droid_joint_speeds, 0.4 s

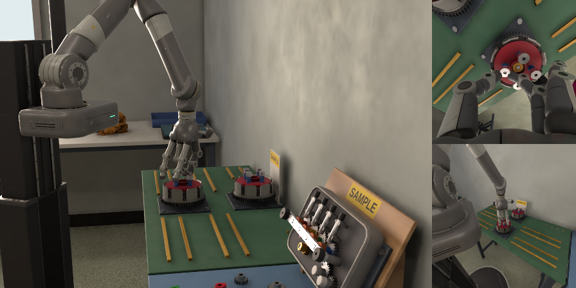R joints -74 42 -41 131 53 35 80, 371 231 123, -1 0 -100, -29 -96 0, 11, tips 0 -17 175, 30 103 173, 0 17 177, -30 95 176. Torso joints 930. Base. Camera 1010 -1367 594, -31 93 -22, 95 32 -1

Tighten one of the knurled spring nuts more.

[-0.38, 0.28, -0.44, 0.01, 0.29, 0.41, 1.76, 1.00, 0.000, 0.000, 0.000, 0.000, 0.000, 0.000, 0.000, 0.000, 0.000, 0.000, 0.000, 0.000, 0.000, 0.001, 0.000, -0.001]
